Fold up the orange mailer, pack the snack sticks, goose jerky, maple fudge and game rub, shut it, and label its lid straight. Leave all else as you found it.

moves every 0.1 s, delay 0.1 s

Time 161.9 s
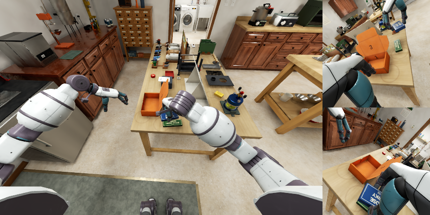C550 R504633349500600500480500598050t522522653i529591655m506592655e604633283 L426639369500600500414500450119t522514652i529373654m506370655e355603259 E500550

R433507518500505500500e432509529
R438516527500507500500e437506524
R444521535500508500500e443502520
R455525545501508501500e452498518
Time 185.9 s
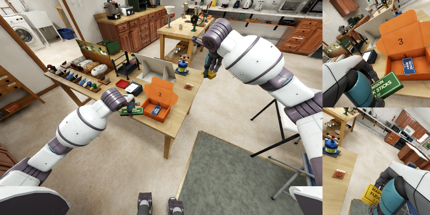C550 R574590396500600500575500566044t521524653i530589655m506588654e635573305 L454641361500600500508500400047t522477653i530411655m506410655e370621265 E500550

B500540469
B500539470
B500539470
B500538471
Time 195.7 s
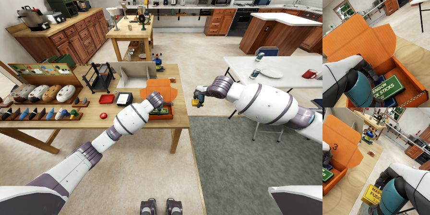C550 R564634377500600500498500600044t521525653i530589655m506589654e656580277 L498664386500600500503500400055t521480653i530404655m506404655e412634287 E500550

R479506502 L497468487e492493505
R464511503 L479474485
R453514505 L458482488
R442517506e462527535 L440492492
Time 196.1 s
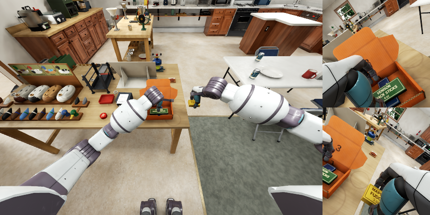C550 R554638378499600500498500600044t521525653i530589655m506589654e648587285 L493653381500600501503501400055t521479653i530404655m506404655e404632285 E500550

R437518507500500499500e457527537 L433498497499501500500
R435519508e452527536 L430501499
R436520507e450527533 L430501500
R440518506e452524529 L431501499
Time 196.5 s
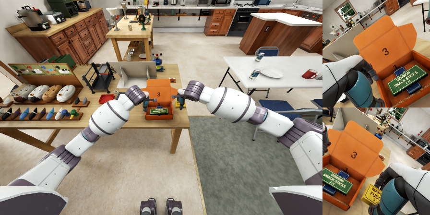C550 R530645381500600500498500600044t521525653i530589655m506589654e630598299 L467652379500600500502500400055t521479653i530404655m506404655e384626275 E500550

R445517505e455521524 L431501499
R454513505e461516519 L431500499
R463511504e468512514 L430500500
R479507502 L431502499
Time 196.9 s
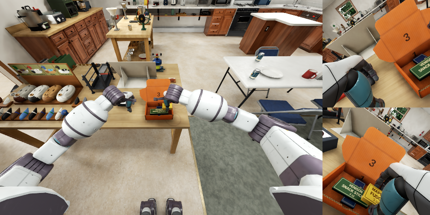C550 R509651383500600500498500600044t521525653i530589655m506589654e614605307 L440652379500600500502500400055t521479653i530404655m506404655e367616263 E500550

L431501499
L432500500500501500500
L432500499
L435501499
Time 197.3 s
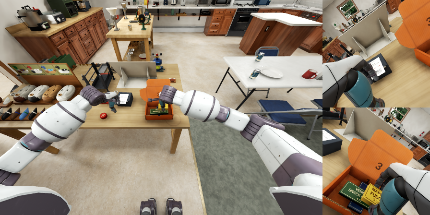C550 R505652383500600500498500600044t521525653i530589655m506589654e612606307 L412652379500600500501500400055t521479653i530404655m506404655e353604252 E500550

L440501499e477470481
L450501500e482474486
L460500500
L477501500
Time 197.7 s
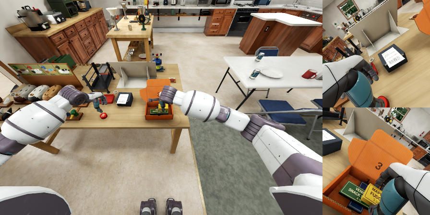C550 R505652383500600500498500600044t521525653i530589655m506589654e612606307 L389653378500600500500500400055t521479653i530404655m506404655e346593245 E500550

hold
L500500500
hold
hold
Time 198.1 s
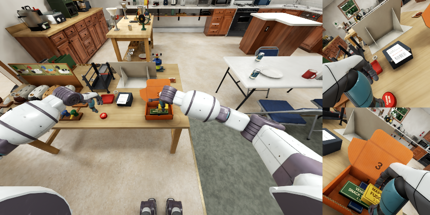C550 R505652383500600500498500600044t521525653i530589655m506589654e612606307 L385653378500600500501500400055t521479653i530404655m506404655e345592245 E500550

hold
hold
R499499499
hold
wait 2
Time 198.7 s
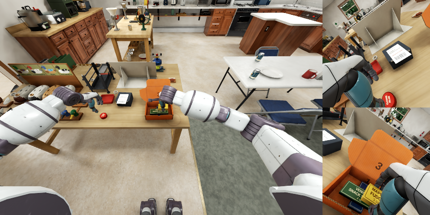C550 R505652383500600500498500600044t521525653i530589655m506589654e612606307 L385653378500600500501500400055t521479653i530404655m506404655e345592245 E500550

R498510505 L499513499t500503500i500497500m500497500
R497520509 L499526499t500507500i500493500m500494500
R498528508 L499535499t500509500i500491500m500491500
R499525505 L498532500t500507500
R500520501 L499528499
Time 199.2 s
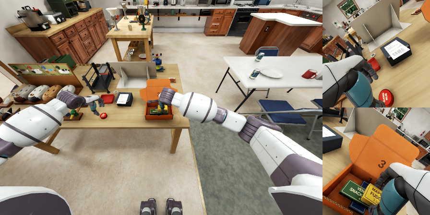C550 R504660385500600500498500600044t521525653i530589655m506589654e609609306 L385663378500600500501500400070t521487653i530397655m506397655e347597244 E500550

R500515499e499503498 L500525498
R500510499 L500522499
R500507501 L500521500
R500506500 L500520500
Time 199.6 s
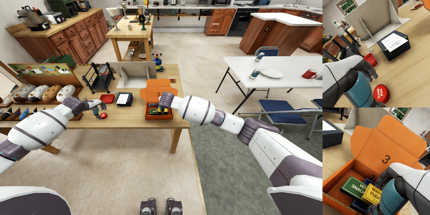C550 R504665386500600500498500600044t521525653i530589655m506589654e609610306 L384671378500600500501500400074t521489653i530395655m506395655e349600244 E500550

R500502500i500492498m499496499 L500515500
L500508500
hold
hold
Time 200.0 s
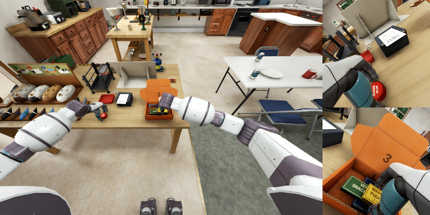C550 R504667386500600500498500600044t521525653i530589654m505589654e609611305 L385678377500600500501500400074t521489653i530395655m506395655e351604244 E500550

hold
Rt500506499i500496499m500498500 Lt500495500i500503500m500504500
Rt500499500i500499500m500499500 Lt500493500i500505500m500505500
Ri500501500m500501500 Lm500505500
Lt500496500i500505500m500506500
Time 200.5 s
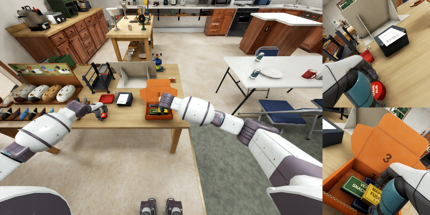C550 R504667386500600500498500600047t521522653i530590654m505589654e609611305 L385678377500600500501500400064t521483653i530399655m506399655e351604244 E500550

Rt501500500i500501500m500502500 Lt500497500i500505500m500506500
Rt500499500i500501500 Lt500497500i500505500m500506500
Rt500497500i500503500m500504500 Lt500497500i500505500m500506500
Ri500503500 Lt500496500i500505500m500506500
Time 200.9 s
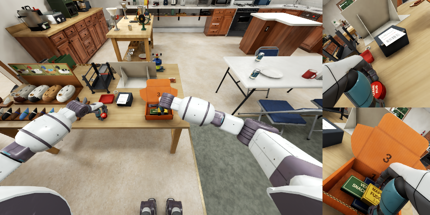C550 R504667385500600500498500600050t521521653i530592654m505591654e609611305 L385678377500600500501500400054t521480653i530405655m506407655e351604244 E500550

Ri500502500m500504500 Lt500496500i500506500m500506500
Rt501500500i500499500 Lt500496500i500506500m500506500
Rt500501500i500499500m500501500 Lt500501500i500506500m500501500
Lt500496499i500502499m500502499
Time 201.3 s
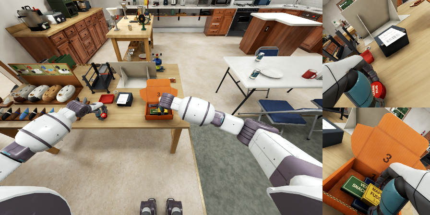C550 R504667385500600500498500600054t521520653i530593654m505595654e609611305 L385678377500600500501500400048t521479654i530411655m506411655e351603244 E500550

Rt500501500i500501500m501499500 Lt501491499i500503499m500503499
Lt501485498i499505499m500504499
Li499507499m500504498
Lt500487498i500508499m500506498
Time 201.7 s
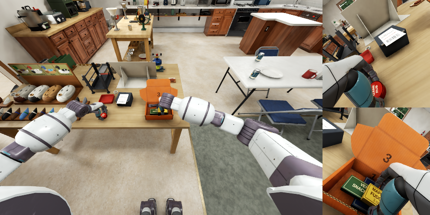C550 R504667385500600500498500600053t521521653i530594654m506594654e609611305 L385678377500600500501500400046t522477653i530411655m506411655e351604244 E500550

hold
hold
R500495500
R500486500
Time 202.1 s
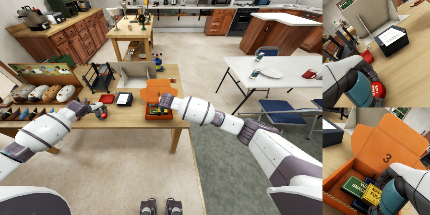C550 R504667385500600500498500600053t521521653i530594654m506594654e609610305 L385678377500600500501500400045t521477653i530411655m505411655e351604244 E500550

R501477499
R501472497
R507469492500499500500e513487502
R516466485501497500500e525484496
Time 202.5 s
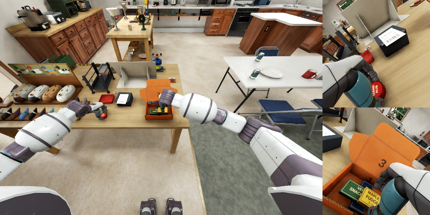C550 R505656384500600501497499600053t521521653i530594654m506594654e611607306 L385678377500600500501500400045t521477653i530411655m505411655e351604244 E500550

R533467483505493501500e544480483
R549473485509487502500e562476466
R559479489512484503500e571471454
R558482492512483503500e567468450
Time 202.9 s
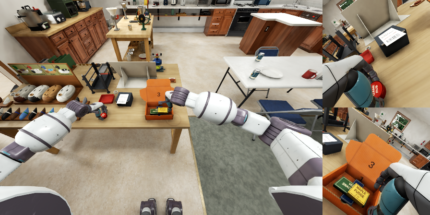C550 R521645379497599512482488598053t521521653i530594654m506594654e633598295 L385678378500600500501500400045t521477653i530411655m505411655e351603244 E500550

R551486493511485503500e556469453
R542488494509487502500
R529493496506491501500
R514496499503495501500
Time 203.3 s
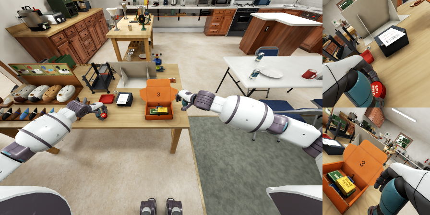C550 R538639377491597524466475590053t521521653i530594654m506594654e651587280 L384678378500600500501500400045t521477653i530411655m505411655e351604244 E500550

R504500500
hold
hold
L500488500
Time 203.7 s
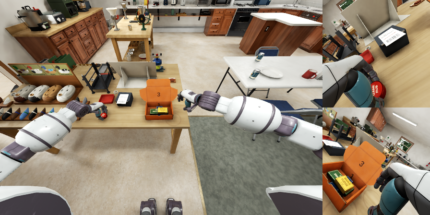C550 R539639377490597524464474590053t521521653i530594654m506594654e653586278 L385678377500600500501500400045t521477653i530411655m505411655e351604244 E500550

L500474500
L501455501
L507448500
L527453501
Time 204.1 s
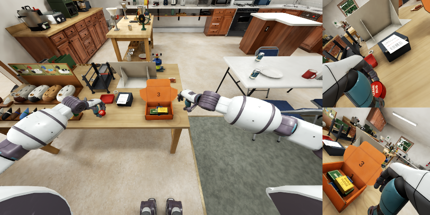C550 R539639377490597524465474590053t521521653i530594654m506594654e653586278 L385663378500600500501500400045t521477653i530411655m505411655e347597244 E500550

L548467501
L565484502
L570493504
L572499504e530531528
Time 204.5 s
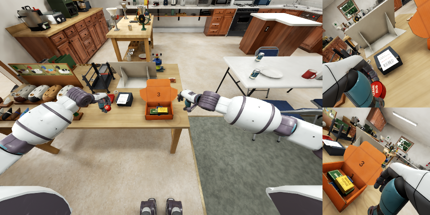C550 R539639377490597524465474590053t521521653i530594654m506594654e652586278 L408654379500600500501500400045t521477653i530411655m505411655e353605251 E500550

L571499503e532530529
L571499502500499500500e535530529
L571501502
L571499503
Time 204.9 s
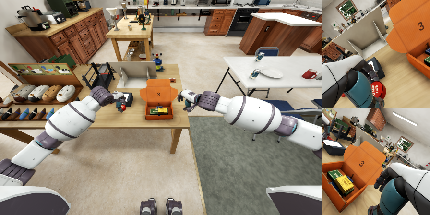C550 R539639377491597524465474590053t521521653i530594654m506594654e653586278 L436654380500600500502500400045t521477653i530411655m505411655e368617263 E500550

L571499504
L571500503
L571500503e547520530
L567500502e546516528
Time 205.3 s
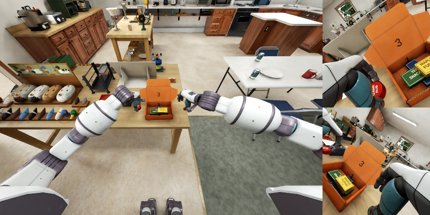C550 R539639377491597524465474590053t521521653i530594654m506594654e652586278 L465654381500600500502500400045t521477653i530411655m505411655e386627276 E500550

L561499502e544513525
L552499502e539511520
L541500501e532508515
L524500500e518504508
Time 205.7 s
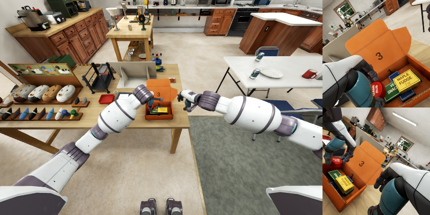C550 R539639377490597524465474590053t521521653i530594654m506594654e652586278 L486654382500600500502500400045t521477653i530411655m505411655e402631284 E500550

Le506501503
L500500500
hold
hold
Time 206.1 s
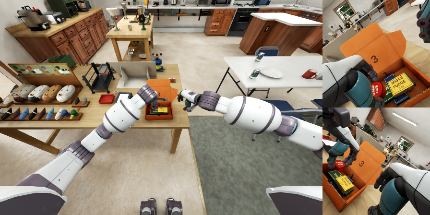C550 R539639377490597524465474590053t521521653i530594654m506594654e653586278 L489654382500600500502500400045t521477653i530411655m505411655e404631285 E500550

L500508506
L499518511
L499526510500499500500
L499526506
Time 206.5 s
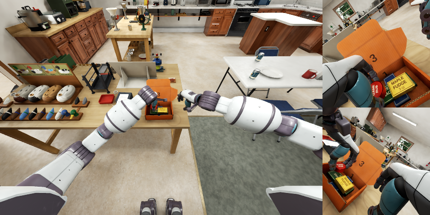C550 R539639377490597524465474590053t521521653i530594654m506594654e652586278 L488659385500600499502499400045t521477653i530411655m505411655e405632285 E500550

L500522502i499508498m501505499
L499516500
L500510500
L500508500
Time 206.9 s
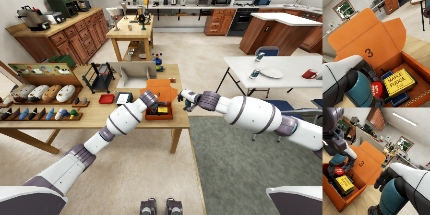C550 R539639377490597524465474590053t521521653i530594654m506594654e653586278 L488667386500600500503500400046t521477653i530411655m506411655e406634282 E500550

L500505500
hold
hold
hold
Lt500493499i500504499m500503499
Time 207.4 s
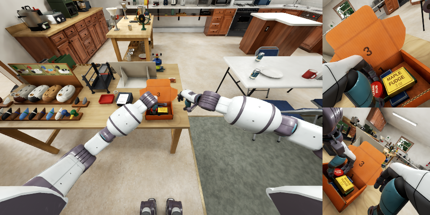C550 R539639377490597524465474590053t521521653i530594654m506594654e653586278 L488668386500600500503500400046t521477653i530411654m506411655e406634282 E500550

Lt499500500i500501500m500501500
Lt500501500i500499500m500499500
hold
Lt501500500i500499500m500498500
Lt500501500i500499500
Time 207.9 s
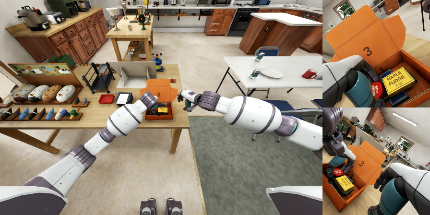C550 R539639377490597524465474590053t521521653i530594654m506594654e653586278 L488668386500600500503500400049t521479653i530410655m506410655e406634282 E500550

Lt500503500i500496500m500497500
Li500497500
Lt500501500i500497500m500496500
Lt500498500
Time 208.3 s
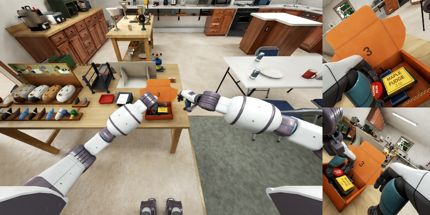C550 R539639377490597524465474590053t521521653i530594654m506594654e653586278 L488668386500600500503500400055t521481653i530406655m506406655e406634282 E500550

hold
hold
Lt500499500m500500499
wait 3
R499499503505490498500t500502500i500499500 L500490500t500498500i500501500
R499498506511481496500t501506499i500497500m500498500 L500480500t500495499i500503499m500501500e496493507
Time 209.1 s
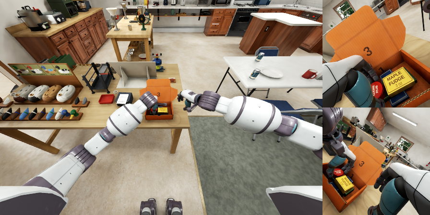C550 R539639377490597524464474590053t521521653i530594654m506594654e653586278 L488668386500600500503500400054t521479653i530406655m506405654e406634282 E500550

R500498507514475495500t500502500i500499500m500499500 L500472497t500498500i500501500
R500498507514474495500 L500471492500501500500t500498500i500501500
R499499507513474495500 L498470486503507501500t500501500i500499500m500501500
R499498508513475496500t500499500 L494471485506512502500
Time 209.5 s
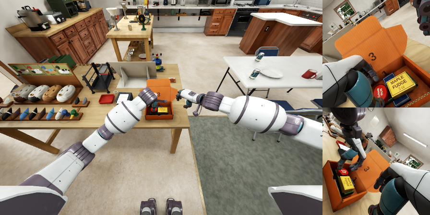C550 R538639380487592538435463566049t521523653i530593654m506593654e656579277 L488657384500600501502501400050t521476653i530407654m506406654e403631284 E500550

R499498507511479497500 L491480489507515502500
R499498506509483497500 L491490496506515501500
R499499505507486498500 L492496501506514501500
R499499505507487498500 L492497502506514502500
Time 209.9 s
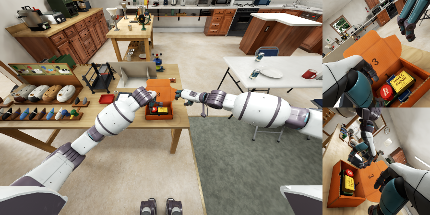C550 R538638383480586547418459540050t521523653i530593654m506593654e657568282 L485650381498599511481510402050t521477653i530407654m506406654e392627281 E500550

R500500504506488498500 L493497502506513502500
R499499504506488498500 L493497501506512501500
R500499504505489498500 L492497501506512501500
R499499504505489497500 L492497501506512501500e477486494
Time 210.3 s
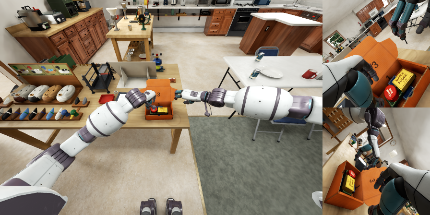C550 R537637385473582551412458521050t521523653i530593654m506593654e655553291 L482648382498598520464518408050t521477653i530407654m506406654e384623278 E500550

R499499505507486497500e485460526 L491495502508516501500
R498499506510480496500e479459530 L488495503510521502500
R500499508512476495500e476465530 L484495503512525503500
R499498511513474494500e477477526 L482493504513527503500
